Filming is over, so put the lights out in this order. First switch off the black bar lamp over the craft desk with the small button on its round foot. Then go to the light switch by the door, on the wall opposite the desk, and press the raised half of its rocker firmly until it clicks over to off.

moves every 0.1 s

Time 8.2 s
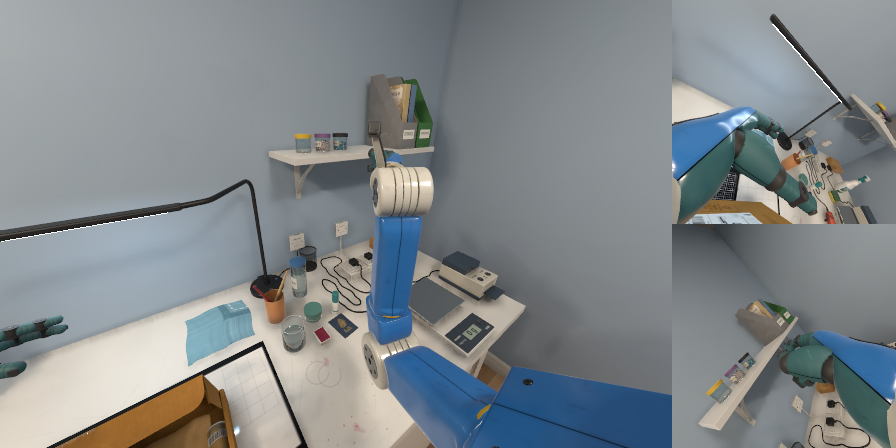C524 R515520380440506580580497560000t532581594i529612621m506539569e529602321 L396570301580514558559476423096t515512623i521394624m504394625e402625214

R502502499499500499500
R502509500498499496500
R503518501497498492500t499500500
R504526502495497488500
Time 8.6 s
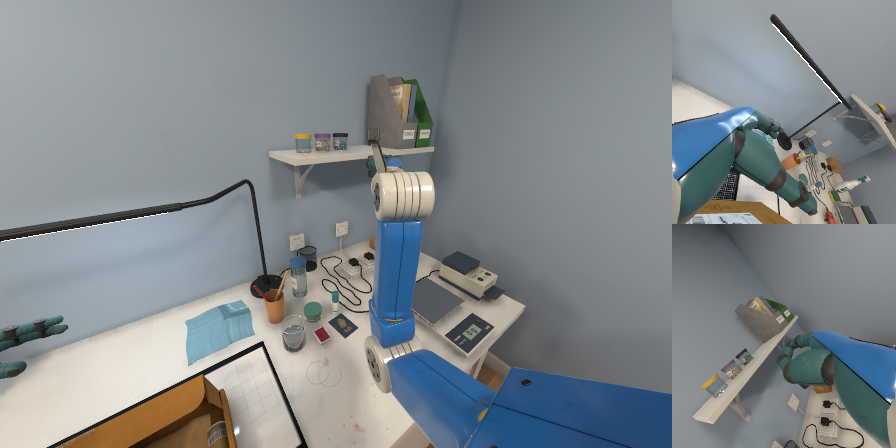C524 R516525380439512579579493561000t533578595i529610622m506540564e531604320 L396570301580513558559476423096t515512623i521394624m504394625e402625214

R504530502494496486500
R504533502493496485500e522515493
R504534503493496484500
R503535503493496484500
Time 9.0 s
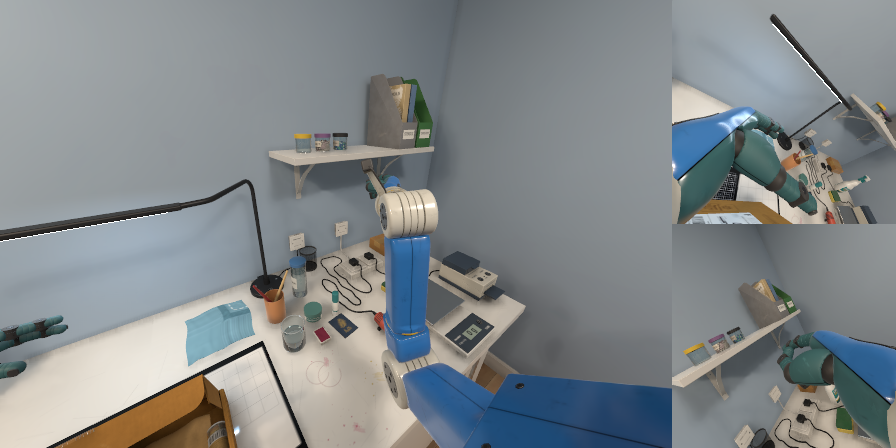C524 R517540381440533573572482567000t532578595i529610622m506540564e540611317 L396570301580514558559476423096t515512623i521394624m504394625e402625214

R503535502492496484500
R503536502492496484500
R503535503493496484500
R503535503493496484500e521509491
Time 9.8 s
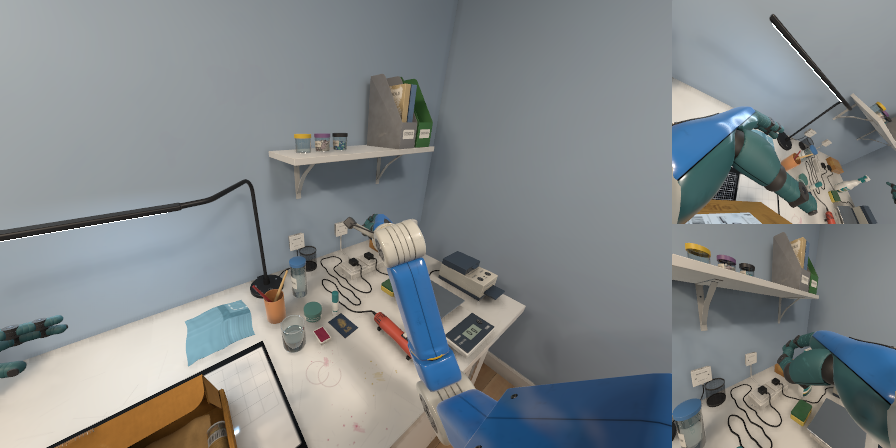C524 R519573384458572556551468579000t532578595i529610622m506540564e556620309 L396570301580514558559476423096t515512623i521394624m504394625e402625214

R502536503492496484500e516504492
R502536503492496484500e514503493
R501533503493496485500e513502494
R501529502495497487500
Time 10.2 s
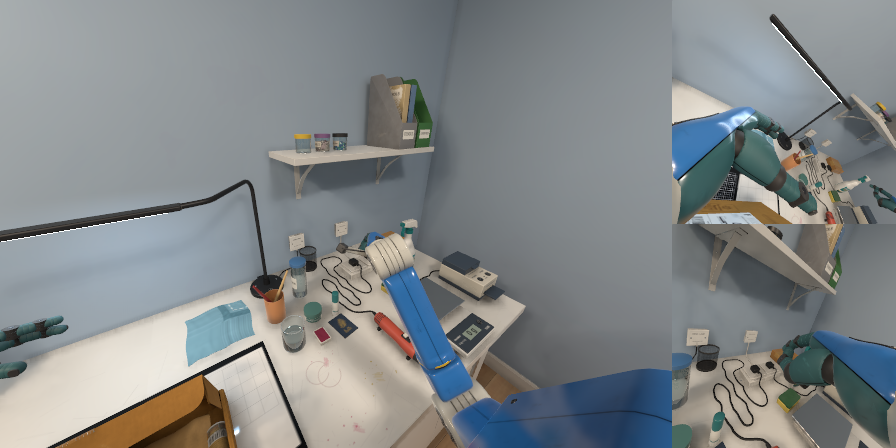C524 R520590385474585545538466586000t532578595i529610622m506540564e563621306 L396570301580514558559476423096t515512623i521394624m504394625e402625214

R501523501496498489500
R501518501496498492500
R501511501497498495500
R501505500
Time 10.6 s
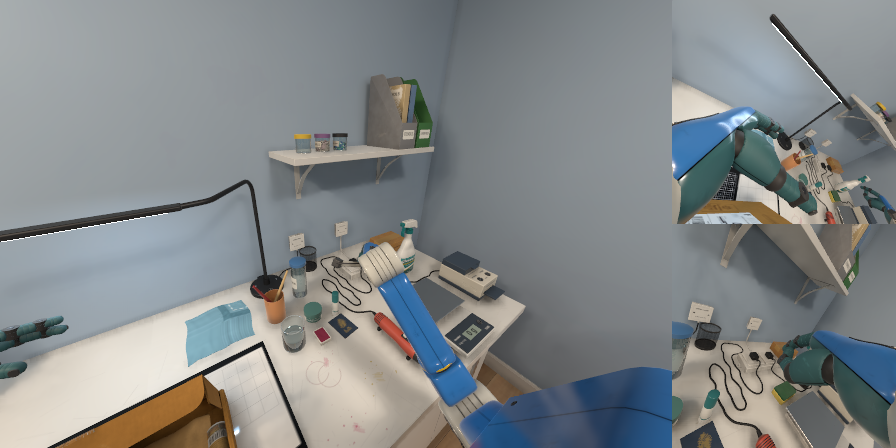C524 R520599386484590540531466589000t532578595i529610622m506540564e565622304 L396570301580514558559476423096t515512623i521394624m504394625e402625214

R501500499
hold
hold
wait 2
R501497499
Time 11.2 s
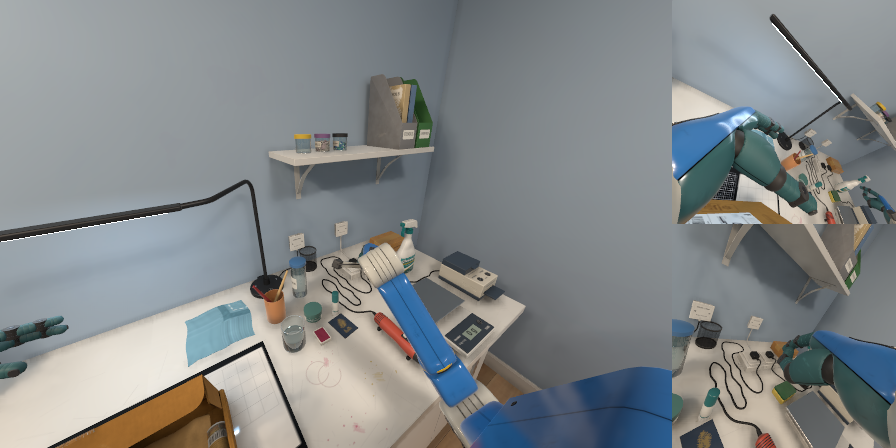C524 R520599386484591540531466589000t532578595i529610622m506540564e565622304 L396570301580514558559476423096t515512623i521394624m504394625e402625214

R501497498
hold
hold
hold
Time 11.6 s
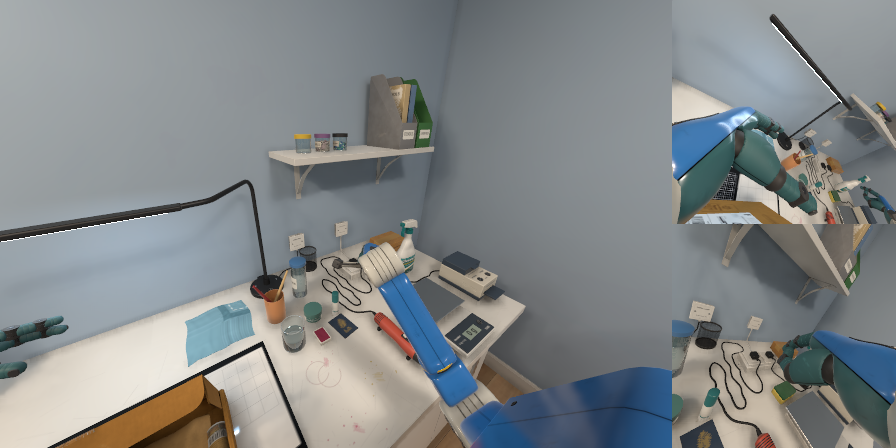C524 R520599385484590540531466589000t532578595i529610622m506540564e565622304 L396570301580514558559476423096t515512623i521394624m504394625e402625214

B501500503
B503499513
B507499528
B511498544
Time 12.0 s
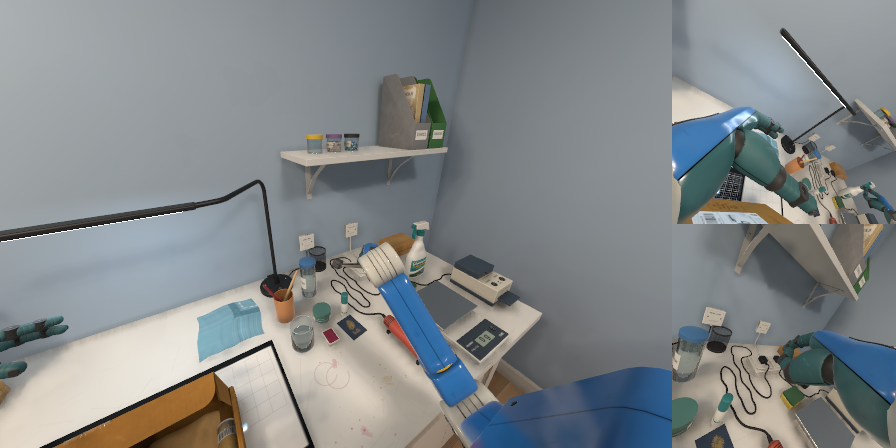C524 R520599386484590540531466589000t532578595i529610622m506540564e566622303 L396570301580514558559476423096t515512623i521394624m504394625e402625216

B514498556
B515498564
B517498570
B517497570
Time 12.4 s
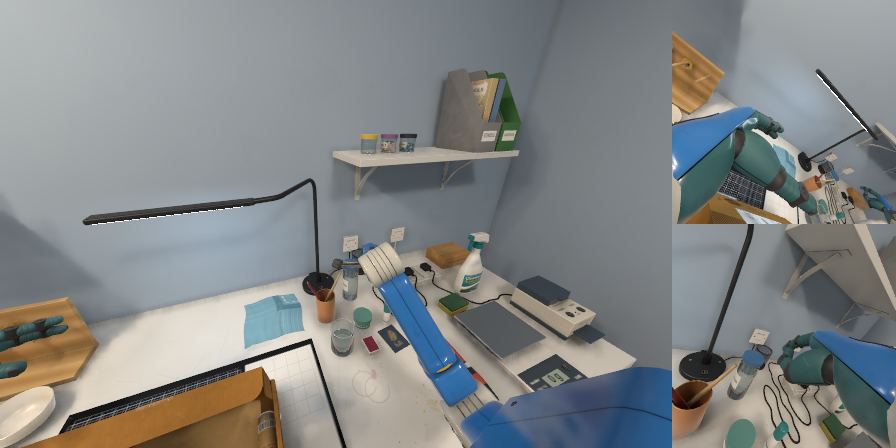C524 R520599385484591540531466589000t532578595i529610622m506540564e568622302 L396570301580514558559476423096t515512623i521394624m504394625e402625216

B517497567
B515498560
B511498548
B508499533
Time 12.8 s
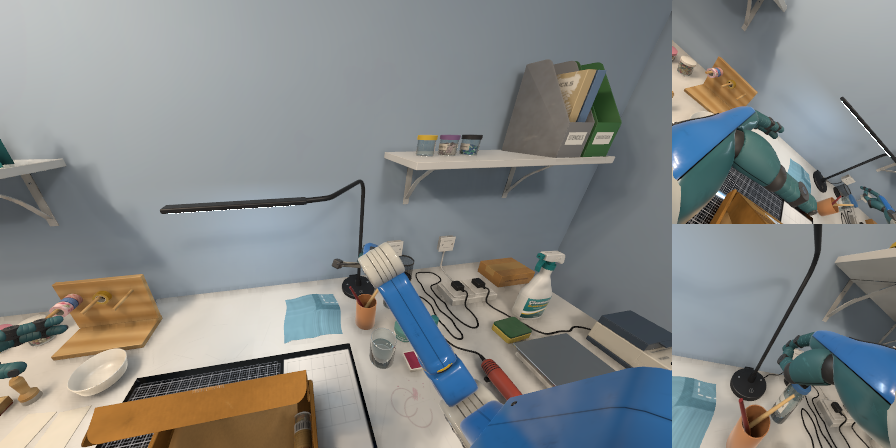C524 R521599385485591539531467589000t532578595i529610622m506540564e567622303 L396570301580514558559476423096t515512623i521394624m504394625e403625214

B504499517
hold
R502499499500500500500
hold
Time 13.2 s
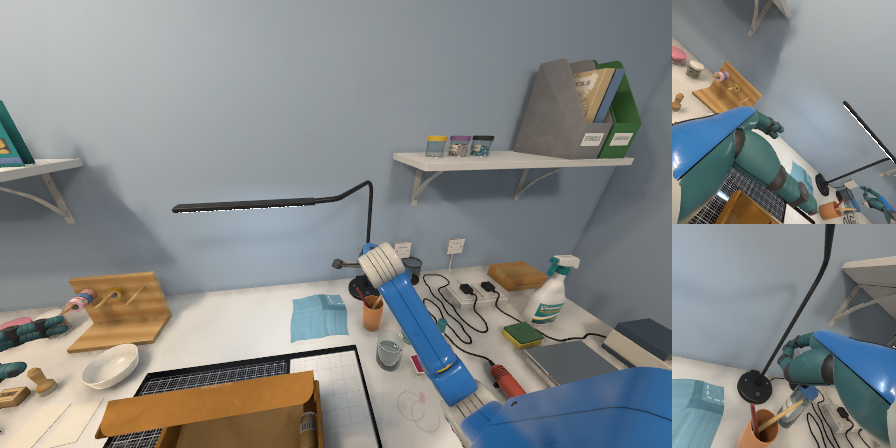C524 R520599385485591540531466589000t532578595i529610622m506540564e565622304 L396570301580514558559476423096t515512623i521394624m504394625e402625214

hold
hold
hold
hold
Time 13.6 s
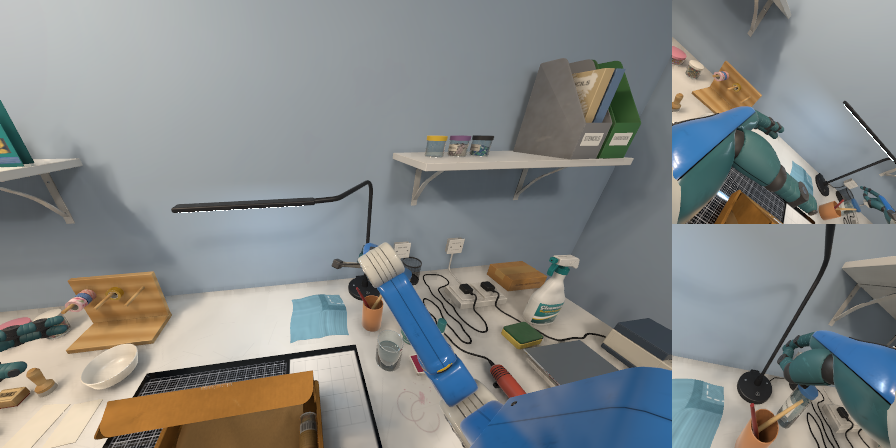C524 R521599385485591539531466589000t532578595i529610622m506540564e565622304 L396570301580514558559476423096t515512623i521394624m504394625e402625214

R503505503497500499500
R506513508493500498500
R509520514489500497500
R510525517487499497500
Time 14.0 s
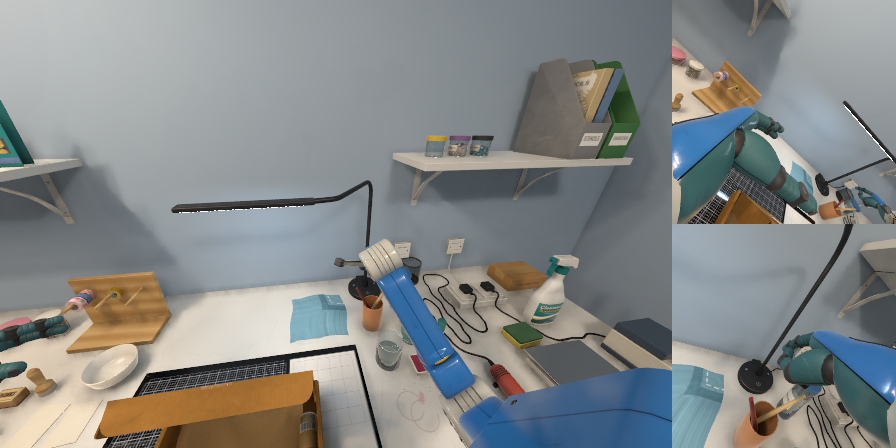C524 R523606390488595528530476593000t532578595i529610622m506540564e565621306 L396570301580514558559476423096t515512623i521394624m504394625e402625214

R509528520486499496500
R507529521485499496500
R505529521484500496500
R505529521484500496500
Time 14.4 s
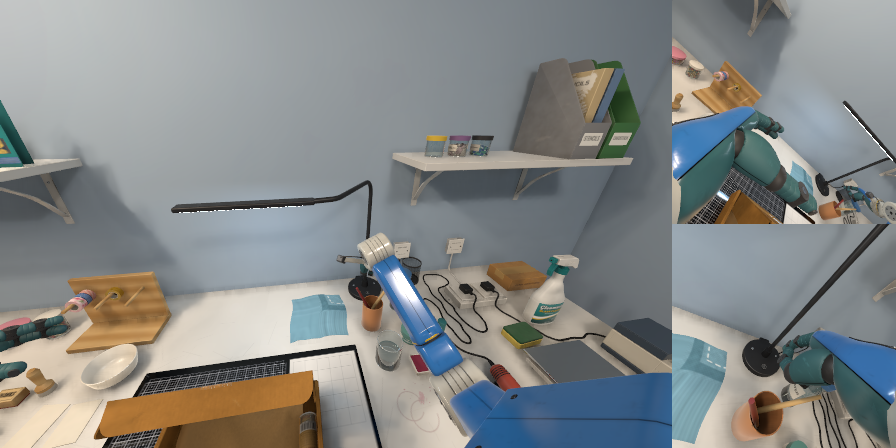C524 R526620398494600505528497596000t532578595i529610622m506540564e562616311 L396570301580514558559476423096t515512623i521394624m504394625e402625214

R507528521485499496500
R509527520485499496500
R511529519486499496500
R510531518488500497500
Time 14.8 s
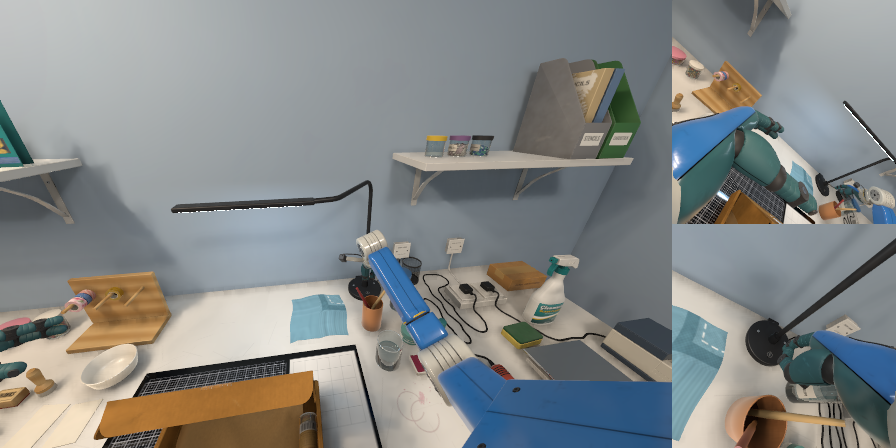C524 R530633406500598482527517595000t532578595i529610622m506540564e558609319 L396570301580514558559476423096t515512623i521394624m504394625e402625214

R508530513492500498500
R504525508
R501520504
R500514502
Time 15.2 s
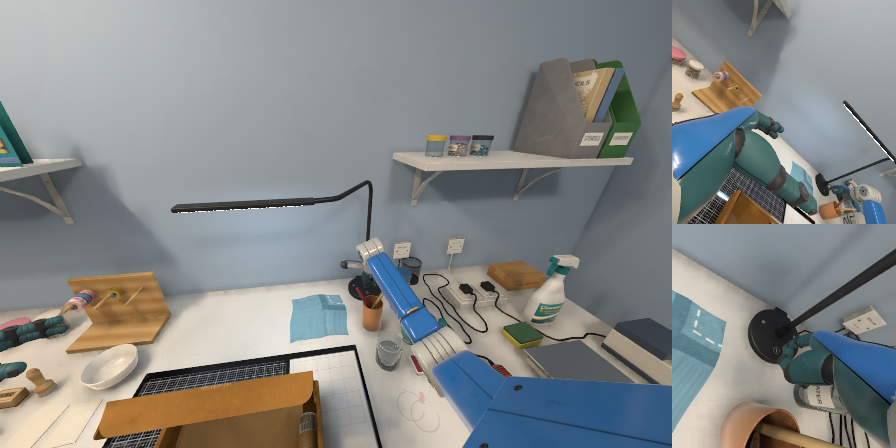C524 R531643409501597477527522594000t532578595i529610622m506540564e555606321 L396570301580514558559476423096t515512623i521394624m504394625e402625214

R501507501500500500500
hold
hold
hold
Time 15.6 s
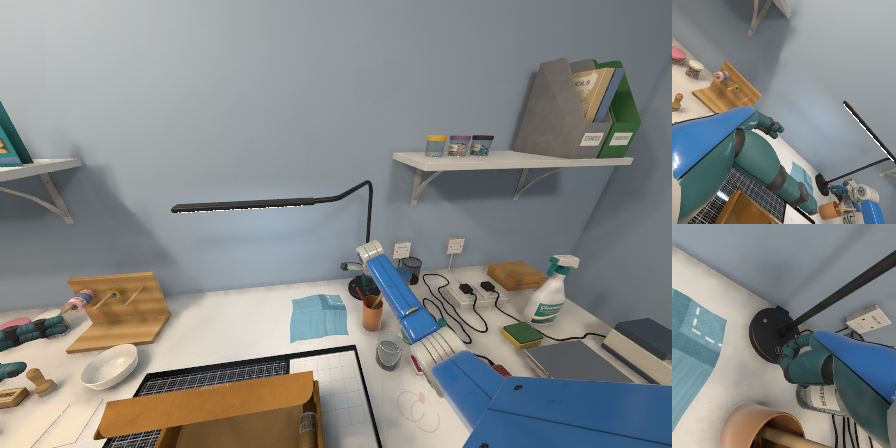C524 R531645410501597477527522594000t532578595i529610622m506540564e554606321 L396570301580514558559476423096t515512623i521394624m504394625e402625214

R501505502
R501511504
R500513502
R500511500
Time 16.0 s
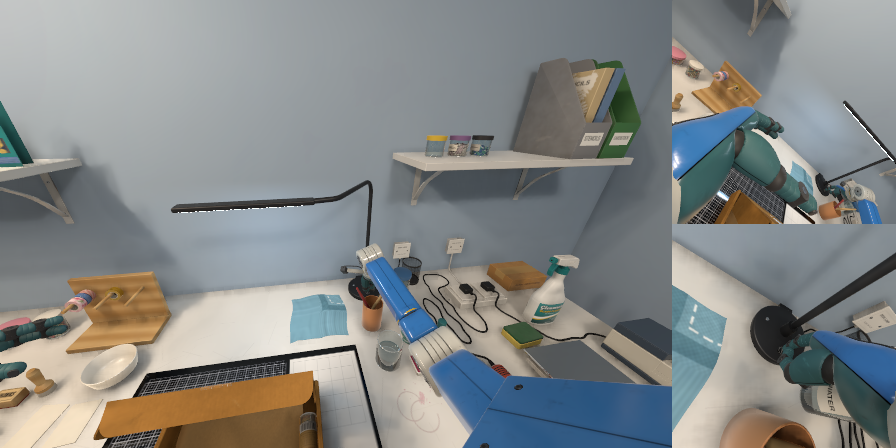C524 R531650411501597477527522594000t532578595i529610622m506540564e553606321 L396570301580514558559476423096t515512623i521394624m504394625e402625214

R501508499
R501504499
R500502499
R500501499
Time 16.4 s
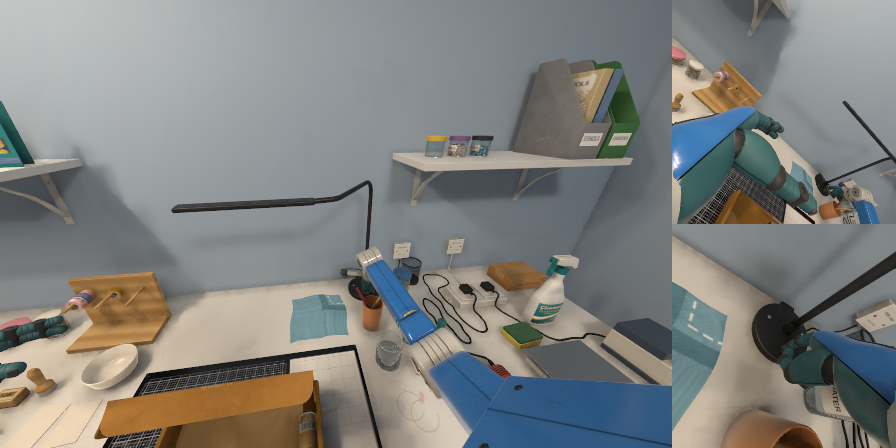C524 R532651412501597477527521594000t532578595i529610622m506540564e553607321 L396570301580514558559476423096t515512623i521394624m504394625e402625214

R500496499i499500499
R501488498
R501478496
R499470492
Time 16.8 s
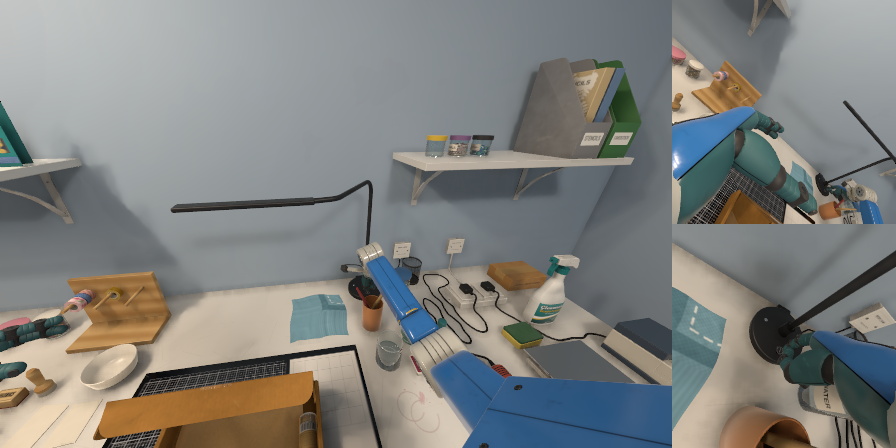C524 R531645410501597477527522594000t532578595i528610621m506540564e554606321 L396570301580514558559476423096t515512623i521394624m504394625e402625214

R496461486501498500500i500500501
R491455482503496500500
R485455479506494501500
R480457476509491501500e508507494
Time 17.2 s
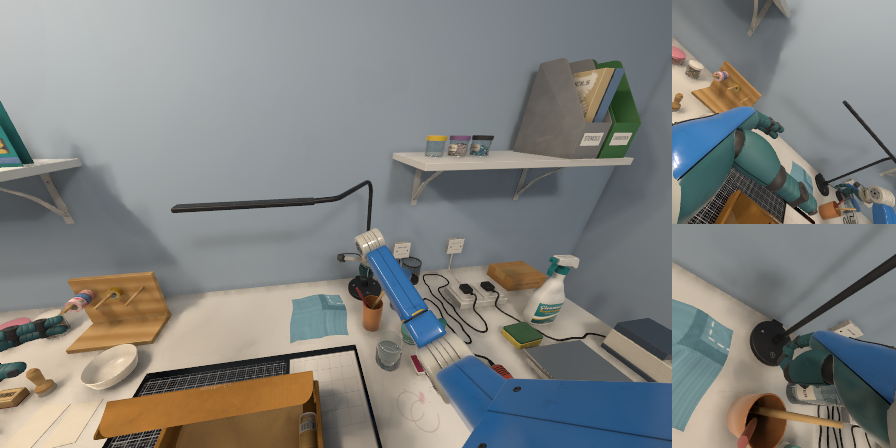C524 R527628403502599484521515597000t532578595i528610622m506540564e557608319 L396570301580514558559476423096t515512623i521394624m504394625e402625214

R476459474510489501500e507507493
R474462473511489501500e504507494
R472464471511488501500
R471466470511488502500
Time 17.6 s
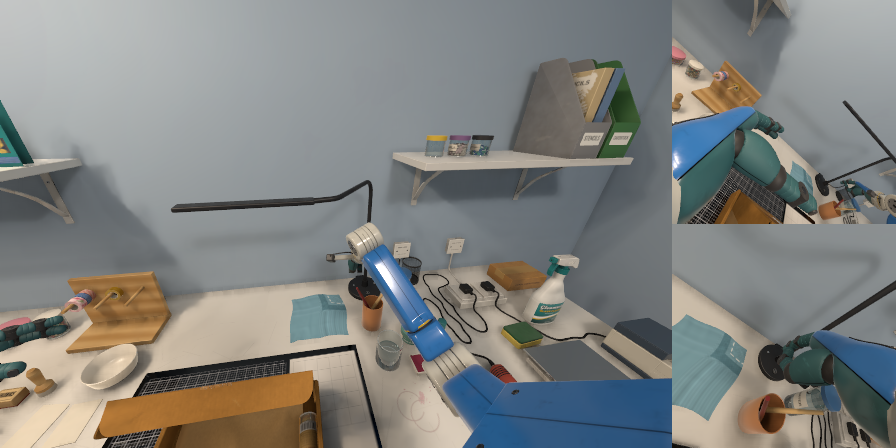C524 R515612392502600502503498600000t532578595i528610622m506540564e560611316 L396570301580514558559476423096t515512623i521394624m504394625e402625214

R471467469511488502500
R471470468511488502500
R471471468511488503500
R470471468511489503500
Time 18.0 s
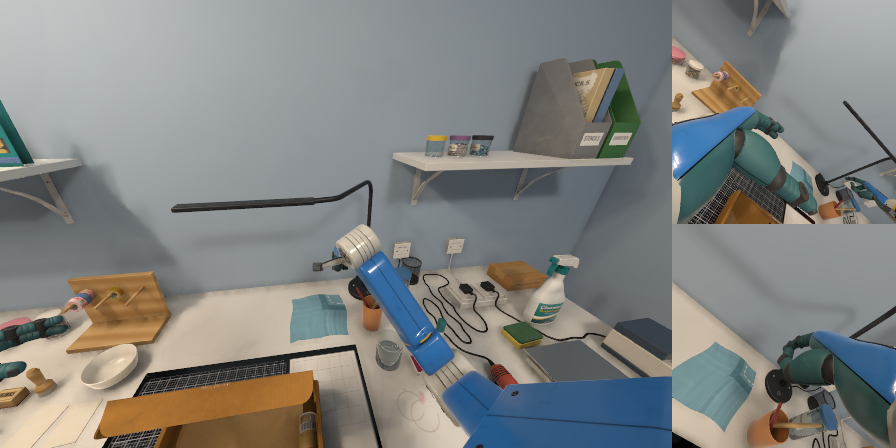C524 R502599379496598519486480597000t532578595i528610622m506540564e559614314 L396570301580514558559476423096t515512623i521394624m504394625e402625214

R470470468512489503500
R471471470511489504500
R474474473510490504500
R478478478509492503500
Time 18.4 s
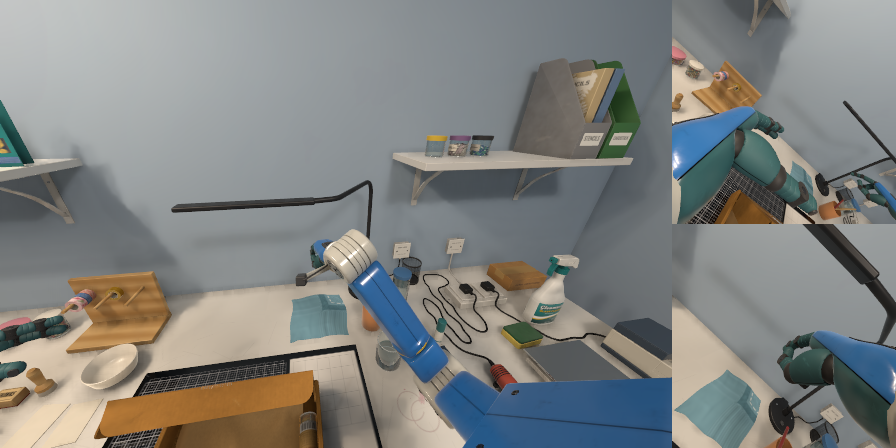C524 R490587368488593534474464589000t532578595i528610622m506540564e555615314 L396570301580514558559476423096t515512623i521394624m504394625e402625214

R483482483507493503500
R488487487505495502500
R494492493
hold
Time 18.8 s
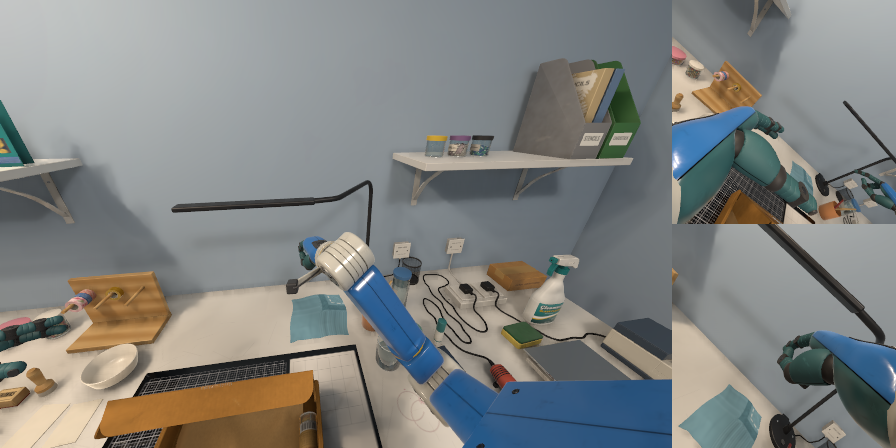C524 R485583364484591539470458585000t532578595i528610622m506540564e552614315 L396570301580514558559476423096t515512623i521394624m504394625e402625214

hold
hold
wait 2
B497501501
B487504502
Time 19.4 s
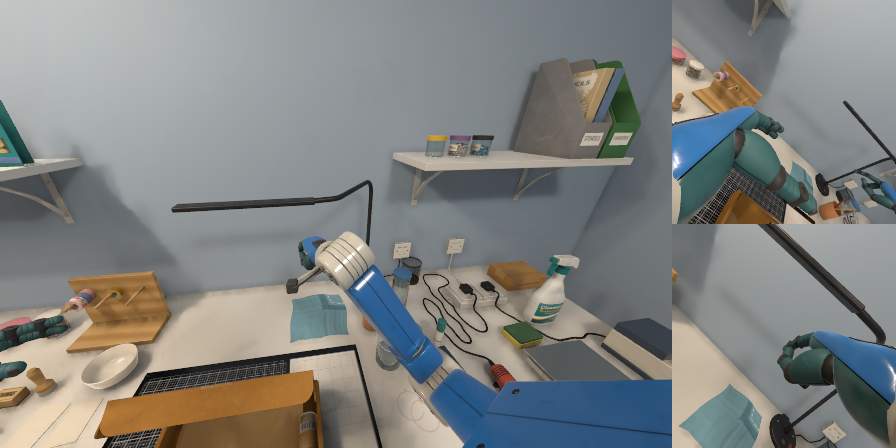C524 R485583364483591538470458586000t532578595i528610622m506540564e552614314 L396570301580514558559476423096t515512623i521394624m504394625e402625214

B474508504
B461512506
B451515508
B445517509
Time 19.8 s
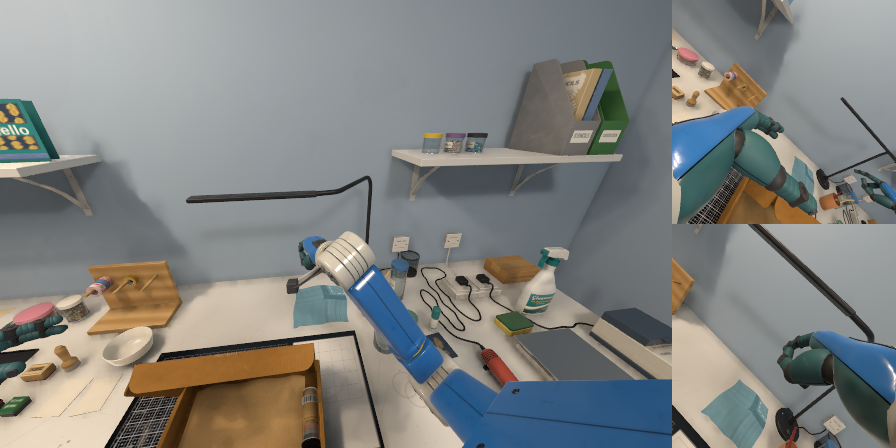C525 R485583363483591538470458586000t532578595i528610622m506540564e552614314 L396570300580514558559476423096t515512623i521394624m504394625e402625213

B442517510
B444516509
B450514508
B460512507
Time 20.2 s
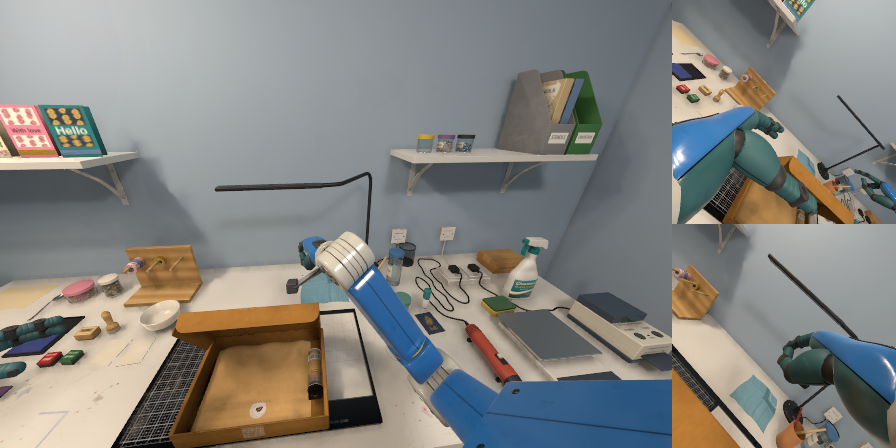C524 R485582364484591539470458585000t532578595i528610622m506540564e552614316 L396570301580513558559476423096t515512623i521394624m504394625e402626216

B471509505
B485505503
B496501502
B500500504
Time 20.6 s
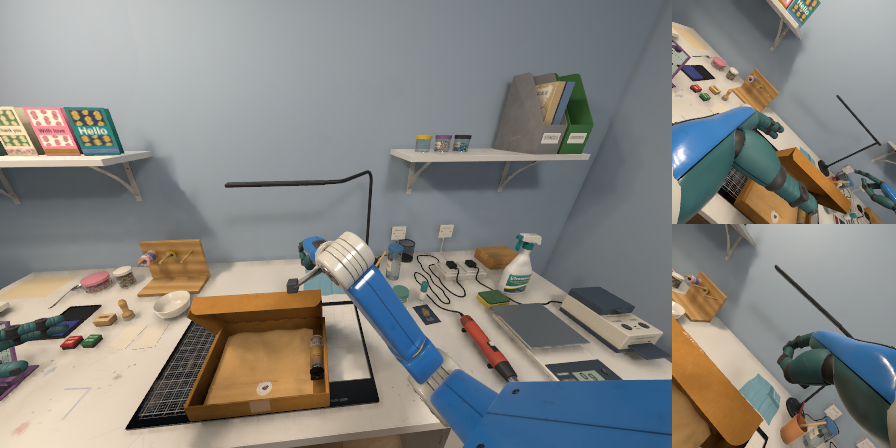C524 R486583364484591539470458585000t532578595i528610622m506540564e553614316 L396570302580513558559476423096t515512623i521394624m504394625e403626216

B501501509
B501502514
B501502518
B500502522
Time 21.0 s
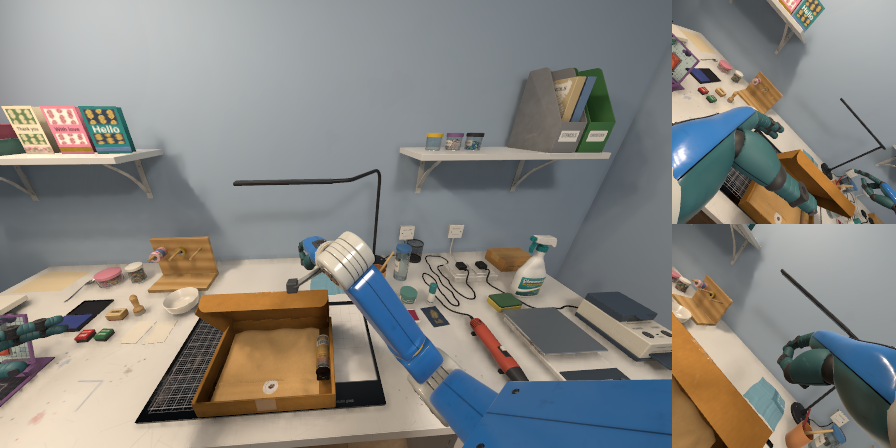C524 R485583364483591539470458586000t532578595i528610622m506540564e552614315 L396570301580514558559476423096t515512623i521394624m504394625e402625214

B500503526
B500504531
B500504536
B500504540
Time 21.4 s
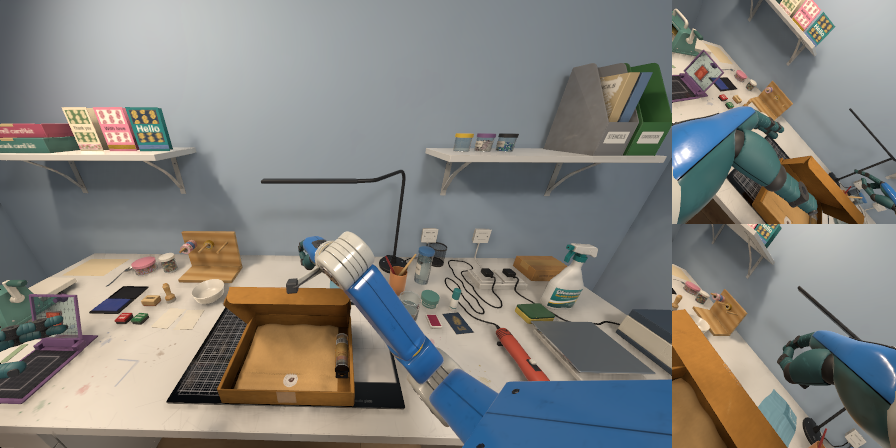C524 R485583364483591538470458586000t532578595i528610622m506540564e552614315 L396570301580514558559476423096t515512623i521394624m504394625e402625214

B500504543
B500505547
B500506551
B500506555
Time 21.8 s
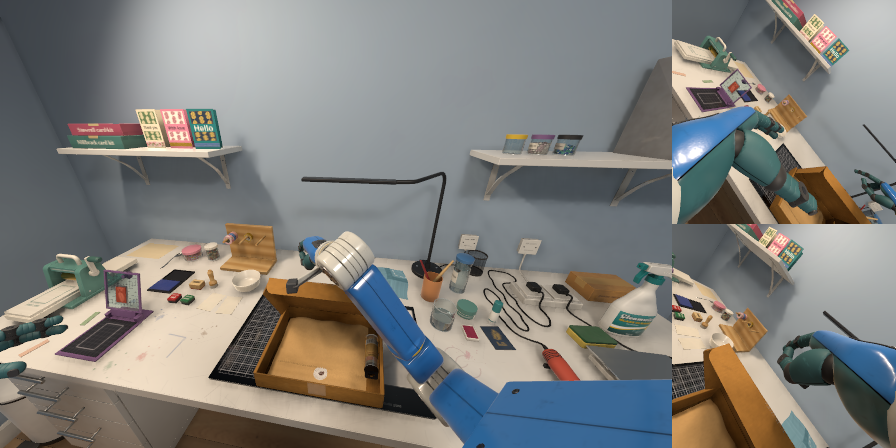C524 R485583364483591539470458586000t532578595i528610622m506540564e552614315 L396570301580514558559476423096t515512623i521394624m504394625e402625214

B500506559
B500507562
B500507564
B500508568
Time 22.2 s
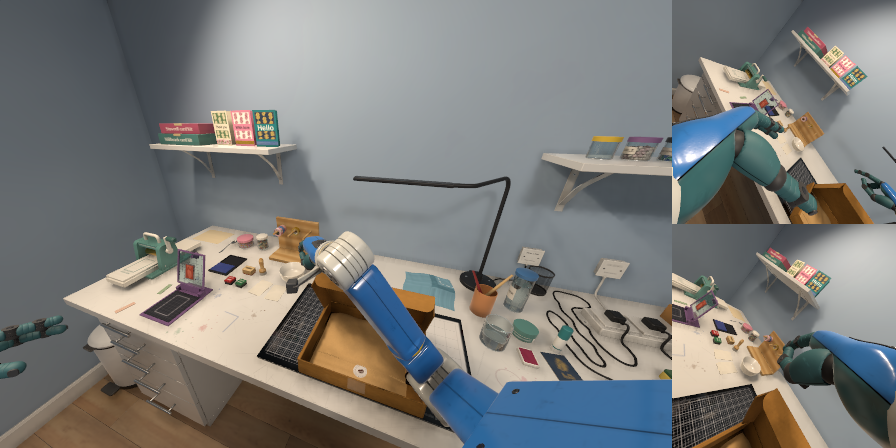C524 R485583364484591538470458586000t532578595i528610622m506540564e552614315 L396570301580514558559476423096t515512623i521394624m504394625e402625214

B499508570
B499508572
B500508576
B500508578
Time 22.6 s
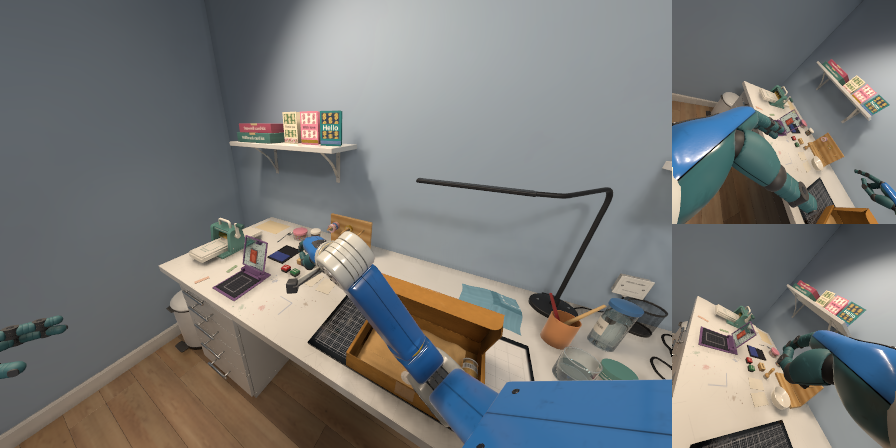C524 R485583364484591539470458586000t532578595i528610622m506540564e552614315 L396570301580514558559476423096t515512623i521394624m504394625e402625214

B500509579
B500509581
B500509583
B499509585
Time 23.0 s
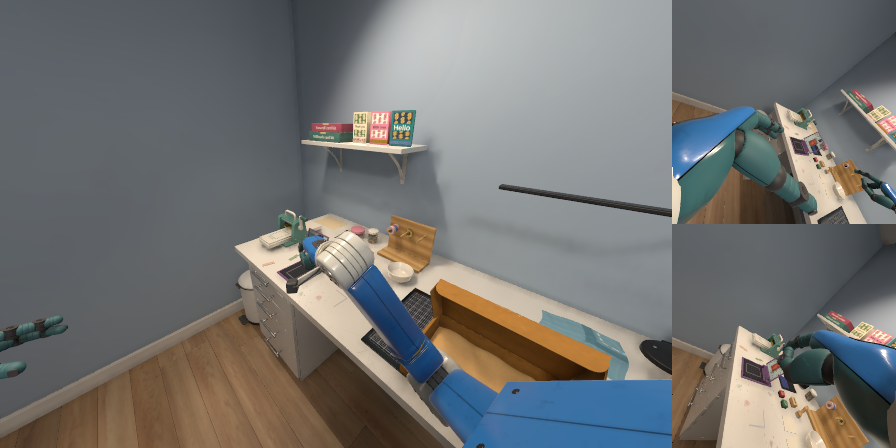C524 R485583364484591538470458586000t532578595i528610622m506540564e552614315 L396570301580514558559476423096t515512623i521394624m504394625e402625214

B499509585
B500510585
B500510587
B499509586
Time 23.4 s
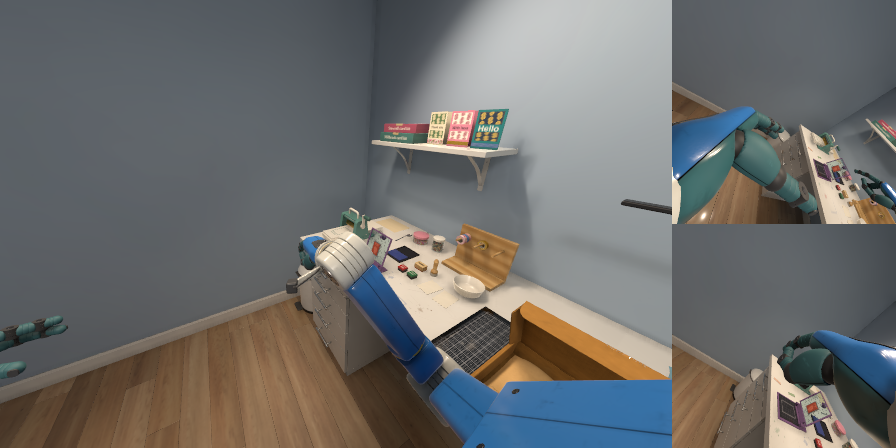C524 R485583364484591539470458586000t532578595i528610622m506540564e552614315 L396570301580514558559476423096t515512623i521394624m504394625e402625214

B499509588
B500510587
B500510587
B500509586
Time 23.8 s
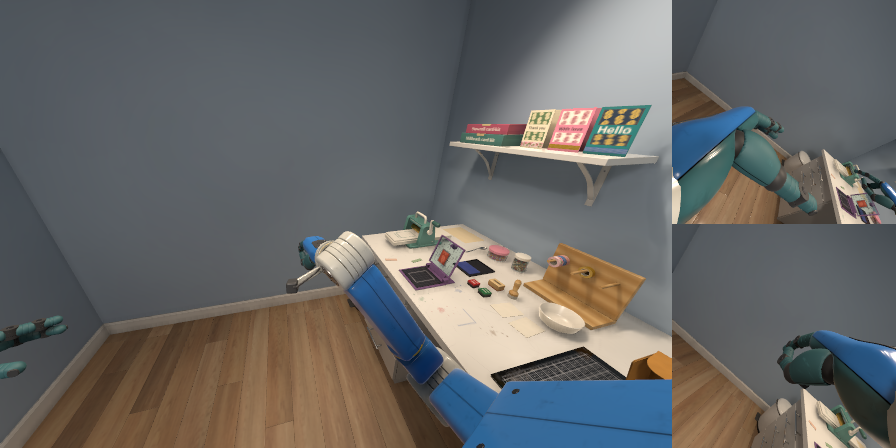C524 R485583364484591539470458586000t532578595i528610622m506540564e552614315 L396570301580514558559476423096t515512623i521394624m504394625e402625214

B499509585
B499509584
B500509582
B500509582
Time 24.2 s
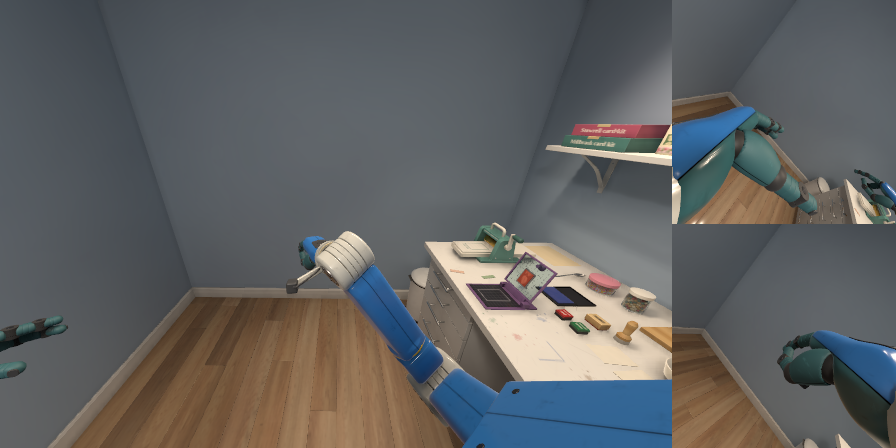C524 R485583364484591539470458586000t532578595i528610622m506540564e552614315 L396570301580514558559476423096t515512623i521394624m504394625e402625214

B500509579
B500509578
B500508576
B499508572
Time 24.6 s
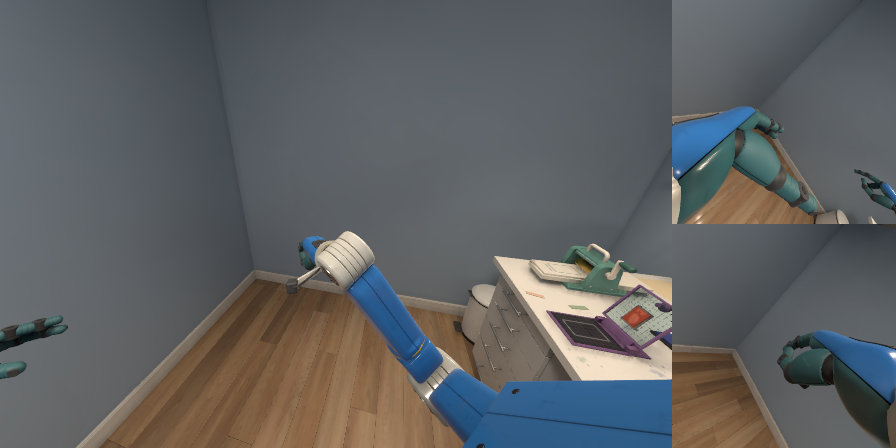C524 R485583364484591539470458586000t532578595i528610622m506540564e552614315 L396570301580513558559476423096t515512623i521394624m504394625e403625214

B499508570
B500507568
B500506564
R502499500500499501500 B500507561
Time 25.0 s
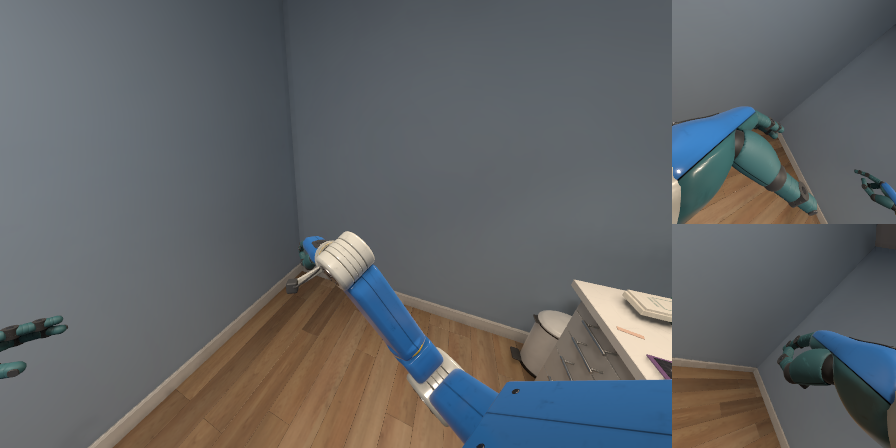C524 R485583364484591539470458586000t532578595i528610622m506540564e552614315 L396570301580513558559476423096t515512623i521394624m504394625e403625214

B500507558
B500506555
B500505551
B500505547
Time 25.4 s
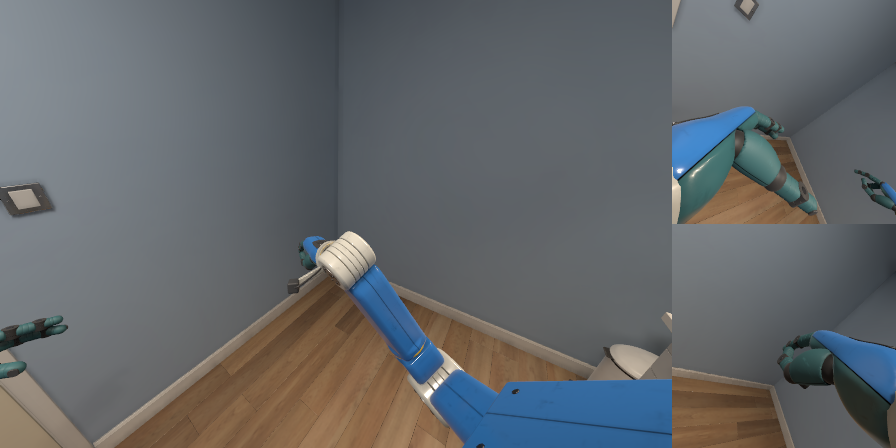C524 R486583364483591538469458585000t532578595i528610622m506540564e553614315 L396570301580513558559476423096t515512623i521394624m504394625e403625214

B500505544
B500504539
B500504535
B500504531
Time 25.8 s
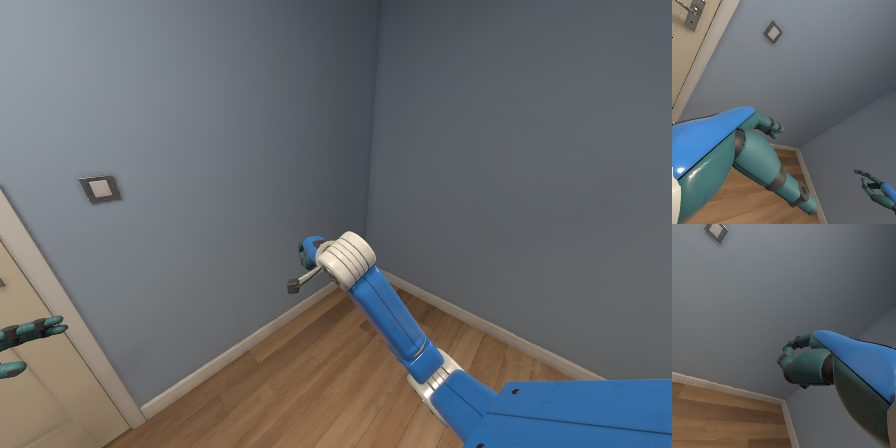C524 R485583364483591538469458585000t532578595i528610622m506540564e553614315 L396570301580513558559476423096t515512623i521394624m504394625e402625214

B500503527
B500502522
B500502517
B500502513
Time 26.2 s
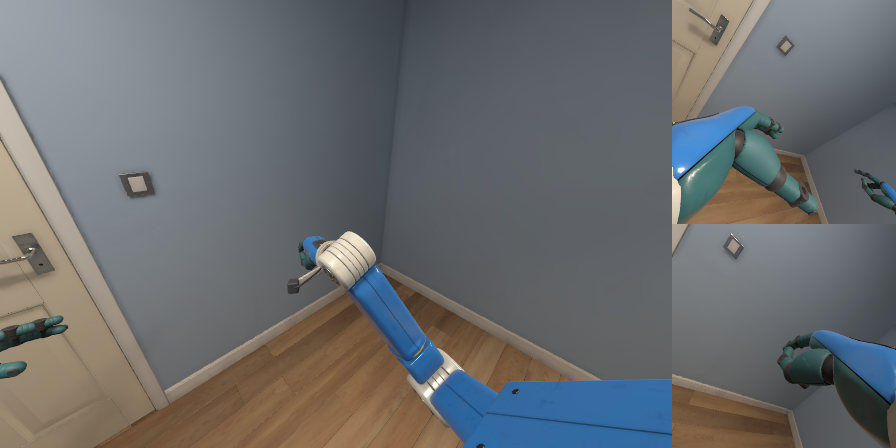C524 R485583364483591538469458585000t532578595i528610622m506540564e553614315 L396570301580513558559476423096t515512623i521394624m504394625e402625214

B500501509
hold
hold
hold
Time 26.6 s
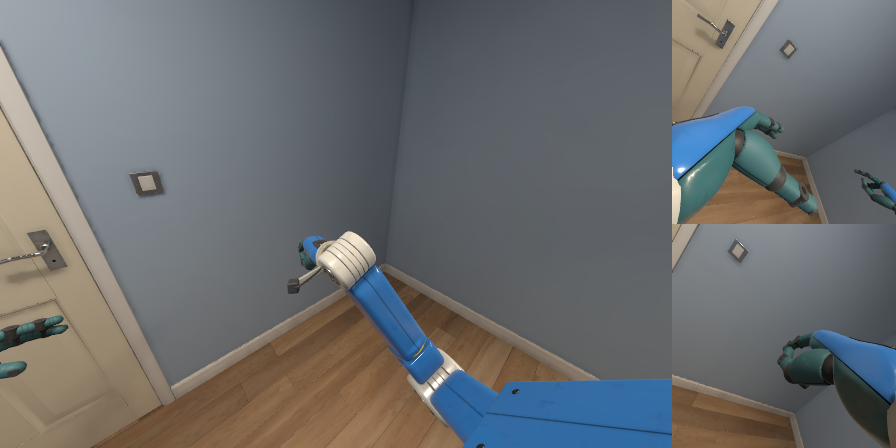C524 R485583364483591538469458585000t532578595i528610622m506540564e553614315 L396570301580513558559476423096t515512623i521394624m504394625e402625214

B501500501
B506501504
B515503508
B526506513
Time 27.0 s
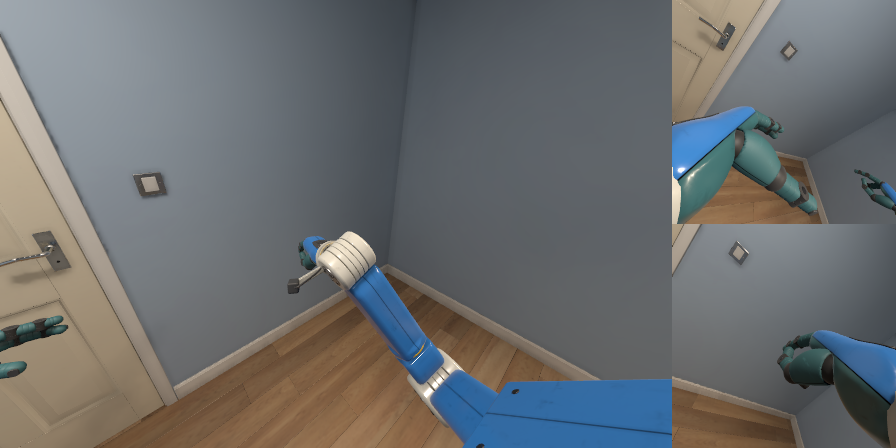C524 R485582364482590539469458585000t532578595i528610622m506540564e551615316 L396569301580514558559476423096t515512623i521394624m504394625e401626215

B535508519
B543510524
B550511528
B556513531
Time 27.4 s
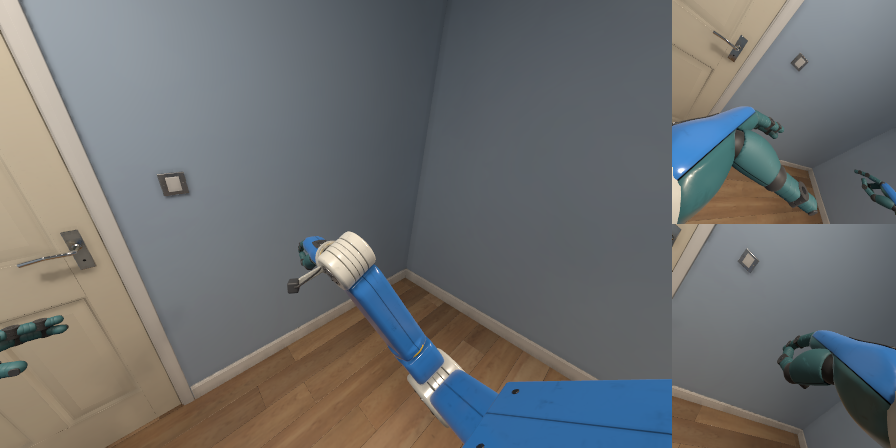C524 R485583364483591538469458585000t532578595i528610622m506540564e552614315 L396570301580514558559476423096t515512623i521394624m504394625e401625214

B561514534
B565515536
B566516537
B566516537
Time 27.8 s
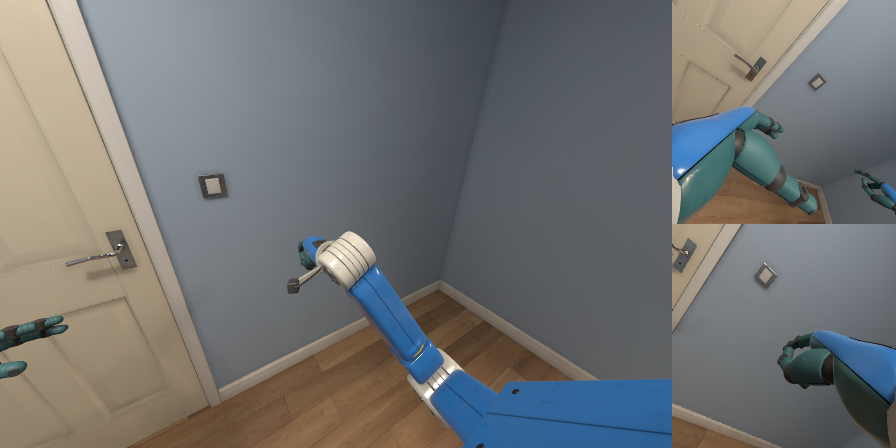C524 R485583364483591538469458585000t532578595i528610622m506540564e552614314 L396570301580514558559476423096t515512623i521394624m504394625e402625214

B565516536
B562515535
B559514533
B553512530
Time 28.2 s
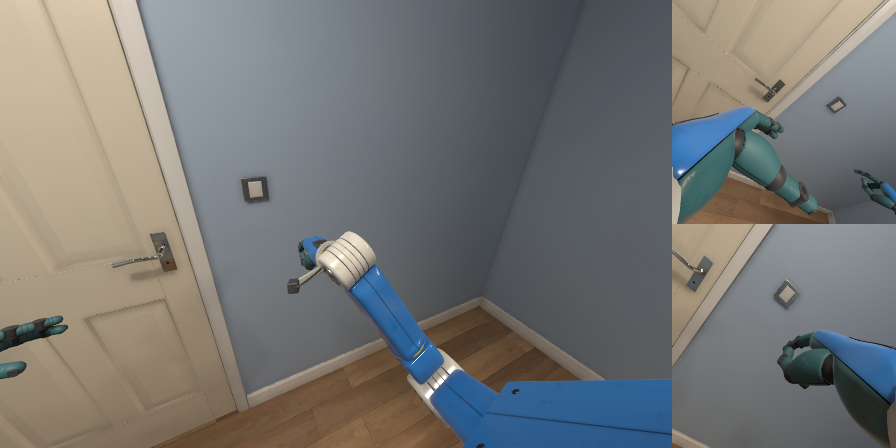C524 R485583363483591538469458585000t532578595i528610622m506540564e553614314 L396570301580514558559476423096t515512623i521394624m504394625e402625214

B547510526
B540509522
B530507517
B522505512
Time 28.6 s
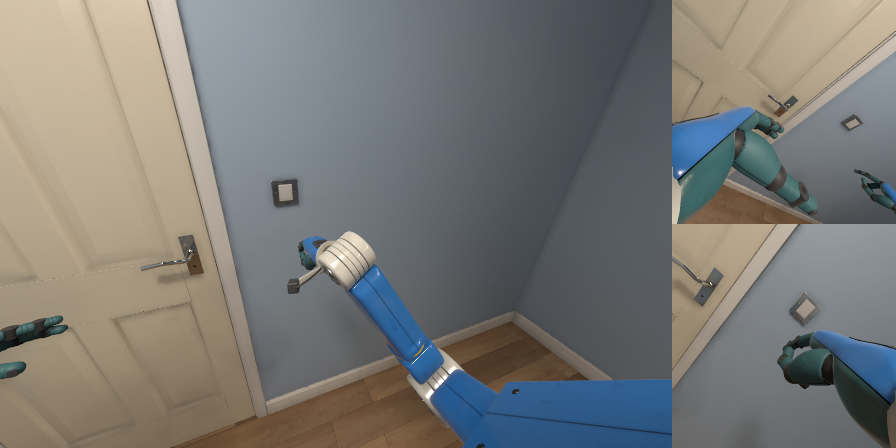C525 R486583363483591538469458585000t532578595i528610622m506540564e553614314 L397570301580514558559476423096t515512623i521394624m504394625e403625213

B512502507
hold
hold
hold
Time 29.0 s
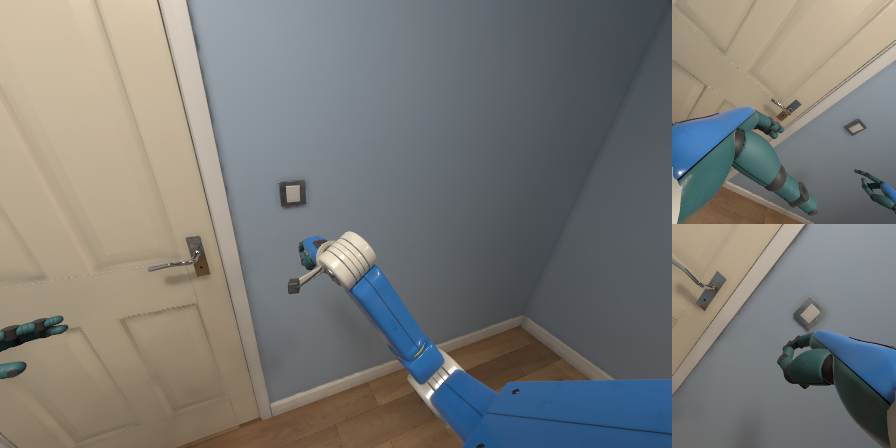C524 R486583363483591538469458585000t532578595i528610622m506540564e553614315 L397570301580514558559476423096t515512623i521394624m504394625e402625214

hold
hold
hold
hold
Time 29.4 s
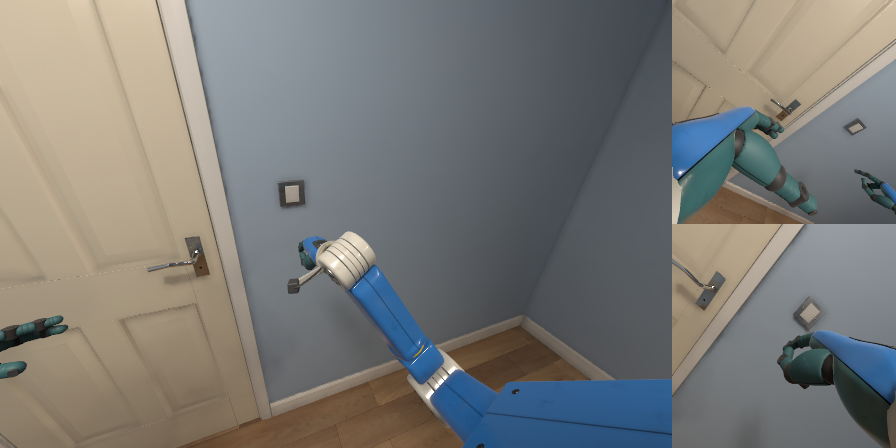C524 R485583364483591538469458585000t532578595i528610622m506540564e553614314 L396570301580514558559476423096t515512623i521394624m504394625e402625214

hold
hold
hold
R500496506503500501500
